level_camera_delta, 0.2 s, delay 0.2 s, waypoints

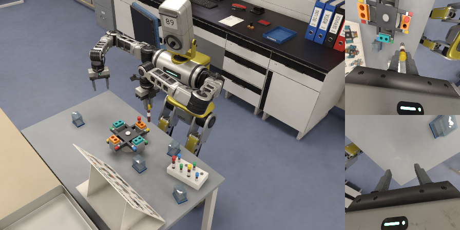R -393 1029 1467, 0 100 0, -95 0 -30, 62. L -102 941 1190, 1 100 0, 74 0 67, 18. Base. Camera 1202, 1 64 77, 100 -2 0

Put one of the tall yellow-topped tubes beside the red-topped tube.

R500500501500500500500 L458528540501505501494 B499500499
